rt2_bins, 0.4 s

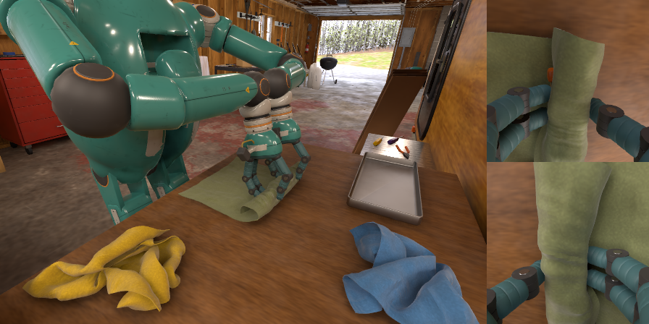R 440 -32 827, 26 -1 -97, -97 -1 -26, 28, tips 0 -23 146, 12 22 147, -12 22 147. L 441 82 829, 27 0 -96, 96 1 27, 28, tips 0 23 145, 12 -21 146, -12 -22 146. Base. Camera 655 -511 1138, -47 78 -41, 85 53 3

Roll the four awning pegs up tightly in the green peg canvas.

0 125 128 130 128 92 128 228 128 128 128 128 128 128 128 128 128 125 128 130 128 93 127 228 128 127 127 128 128 128 128 128 128 128 128 128
